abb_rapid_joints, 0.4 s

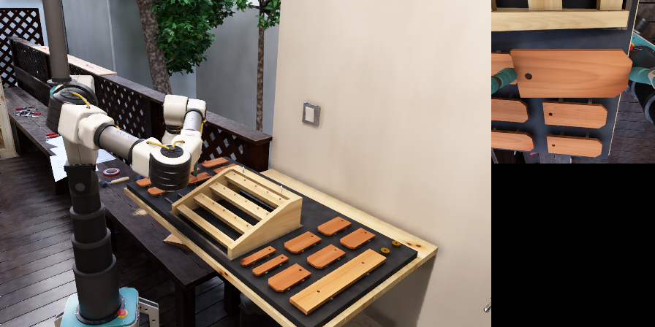R joints 74 46 -75 128 -92 85 80, 325 -30 132, -4 27 -96, -100 0 4, 148, tips 0 -77 200, 67 38 200, -75 43 199. Torso joints 412. Base. Camera 294 -1411 764, 20 90 -39, 98 -20 3
MoveAbsJ [74.5,45.8,-74.8,127.8,-92.2,84.8,80.4], vmax, fine, tool0;
g_MoveTo 147.8;
Set_thumb [0.0,-77.5,199.7];
Set_index [66.9,37.9,200.2];
Set_middle [-74.9,43.4,199.4];
Set_torso [411.9];
Set_base [0.0,0.0,0.0];

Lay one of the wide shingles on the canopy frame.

MoveAbsJ [69.1,64.1,-71.5,130.3,-93.4,76.5,63.2], vmax, fine, tool0;
g_MoveTo 132.8;
Set_thumb [0.0,-70.5,200.9];
Set_index [59.1,28.0,201.8];
Set_middle [-75.0,43.6,199.6];
Set_base [0.0,-0.1,0.0];
